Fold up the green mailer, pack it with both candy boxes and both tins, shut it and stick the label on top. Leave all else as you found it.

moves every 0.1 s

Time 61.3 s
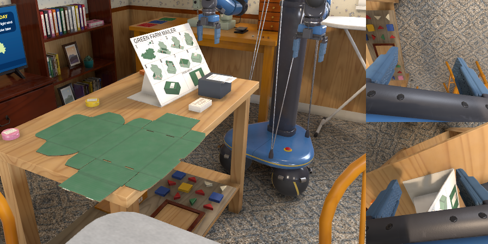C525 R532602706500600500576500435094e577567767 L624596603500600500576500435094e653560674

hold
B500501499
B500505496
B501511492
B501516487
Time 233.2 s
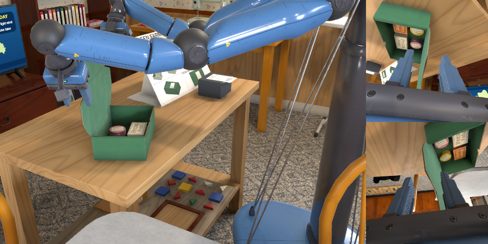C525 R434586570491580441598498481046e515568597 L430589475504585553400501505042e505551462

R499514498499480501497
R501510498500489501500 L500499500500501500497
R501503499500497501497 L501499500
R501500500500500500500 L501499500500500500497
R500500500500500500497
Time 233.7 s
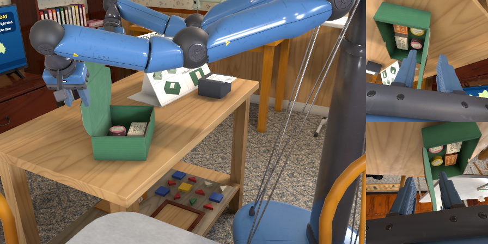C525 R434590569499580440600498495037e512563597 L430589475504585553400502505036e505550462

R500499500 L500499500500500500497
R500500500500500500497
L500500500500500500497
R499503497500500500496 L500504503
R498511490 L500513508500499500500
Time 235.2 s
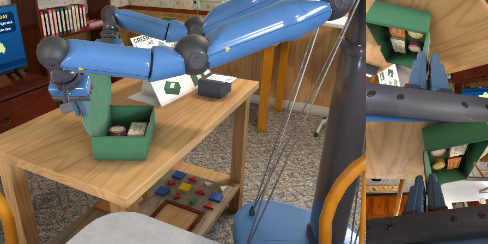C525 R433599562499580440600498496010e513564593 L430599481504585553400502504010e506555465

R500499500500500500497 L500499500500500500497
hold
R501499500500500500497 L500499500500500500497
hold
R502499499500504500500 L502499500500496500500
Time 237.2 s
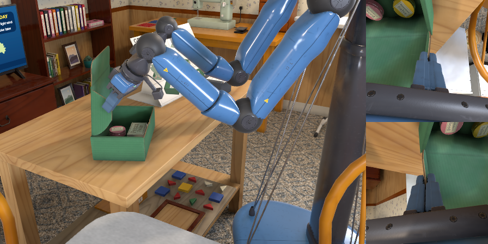C525 R448600553433572485526503403006e550602579 L446600489440578519466497406002e543601479

R508506489497522507505 L508507510504478506500
R508507489497521509500 L508508509504479508500
R508509490497519511500 L509509509505481510500
R509511491497517514500 L510512508505484513500
R510514493497513517500 L511515506505488516500
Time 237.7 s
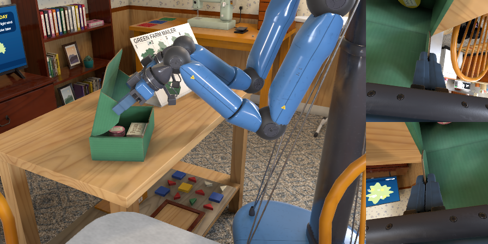C525 R453604548417555507489497401006e564608575 L451604494421561500503503400003e561610485

R511517495498508520500 L512518504504493519500
R511519497500504521500 L512519502503497520500
R510519498501501520500 L510519501501499518500
R507515498501500515500 L508514501500500513500
R503509498 L504508501500500506500
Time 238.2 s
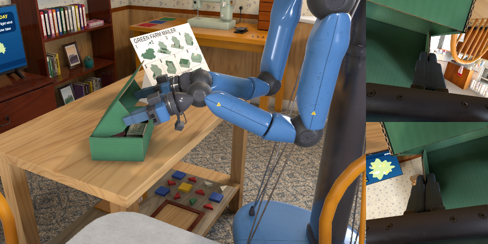C525 R458612547404524512485492401006e581613581 L456612494405532497506508401003e586615482

R501504499500499501500
hold
hold
L499501501499501499520
R500502499
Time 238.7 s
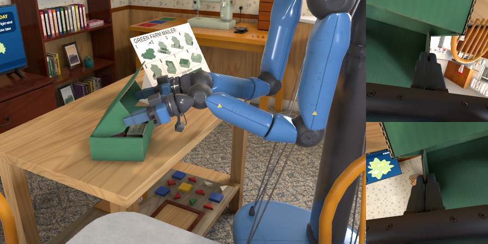C525 R458612547404524512486492401006e582613581 L456612494405532498505508400002e587615481

hold
hold
hold
hold
hold
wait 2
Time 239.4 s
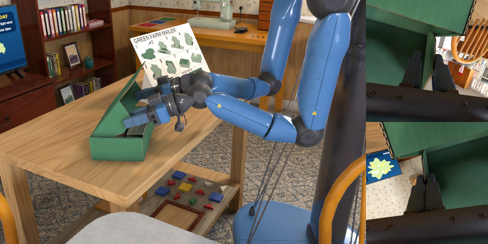C525 R459612547404524512486492401006e582613581 L456612494405532498505508400023e587615482

hold
L502499500
L514495497499502501500
L528489496496505501526
L537477501486510498500
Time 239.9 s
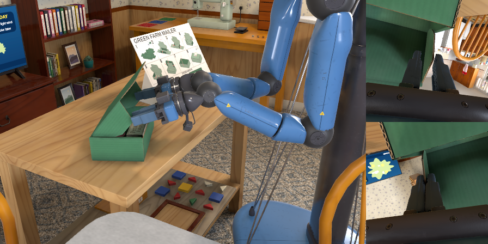C525 R459612547404524512486492401006e582613581 L465609494405533501500502400022e593615480

L539464508476513495500
L528457521471516494500
L514454532469517493500
R499501500 L502453538469519494500
L495455540470520494500
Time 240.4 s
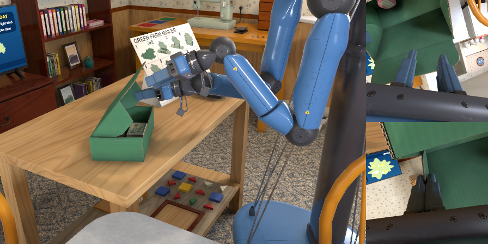C525 R459612547404524511486492401006e582613581 L474585508411546509467452419044e584614483

L488460541470521493500
L482465541471522492500
L476472540471522491500
L473478539471521491500
L475491533472520490500
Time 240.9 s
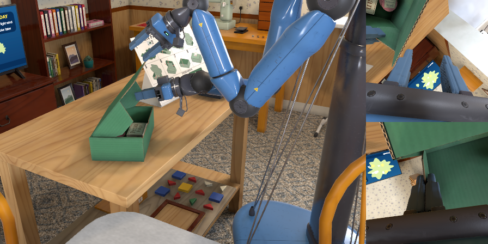C525 R459612547404524511486492401006e582613581 L463569530425565511434429474049e546600503

L480506526473519488500
L489519517480514488500
L498526509489508490500
L507527503495504493500
L513525499498501496500
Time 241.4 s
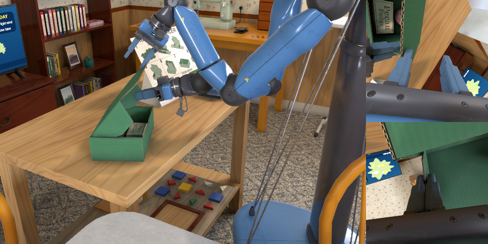C525 R459613547404525511486492401006e582613581 L460580537440580505420440506048e539594509

L512526499500500495500
L507529499500500493500
L501530499500500492500
R500498500500500500512 L497528499500499492500
L497518499500499495500
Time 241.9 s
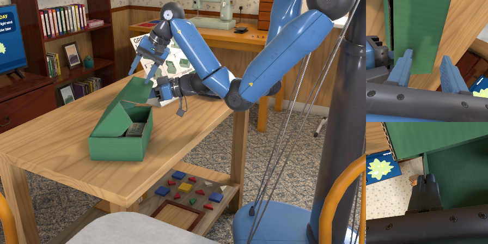C525 R458613547404525511487493401003e582613581 L462594537451587504413451505048e542597507

R500499500
L500502499
hold
hold
L500502499500500500500
hold
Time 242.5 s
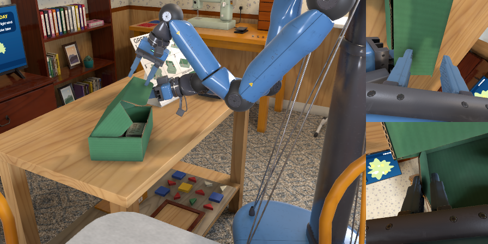C525 R458612547404525511486493401018e582613581 L463594537452588504413452506048e542597506

R502500499
R515498498501500501500
R526496499502500502495
R522496517503498500500
R509499535505496497500
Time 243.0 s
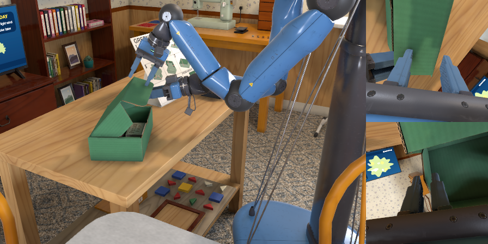C525 R466611549403523511488495401018e589614585 L463594537452588504412452506048e542597506

R495501533508492494500
R484502521512487492500
R476501511514484492496
R470501506515482492500
R465501502515480492497
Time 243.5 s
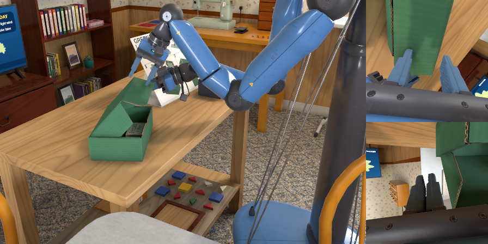C525 R457611561407536494513517402007e585614586 L463594537452588504412452506049e542597506

R461501499516477492500
R459501496517474491500
R458502493517471491500
R460503489516469492500
R463503486516468492500
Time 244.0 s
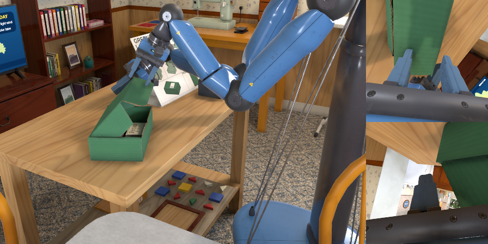C525 R435613558425555464561538430000e555605585 L463594537452588504412452506049e542597506

R468504485515467492500
R473507485514467493500
R482513486513469493500
R491519487512472493500
R499525487507483496500
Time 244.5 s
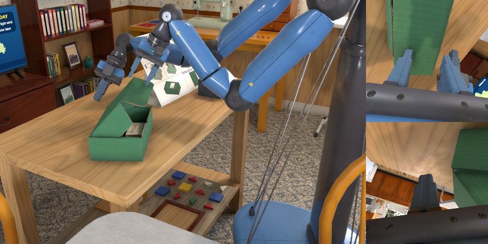C525 R422618550461575447591539488000e525582585 L463595537452588504412452506049e542597506

R504528488503494498500
R510524491
R511514494500500500500
R508508496
hold
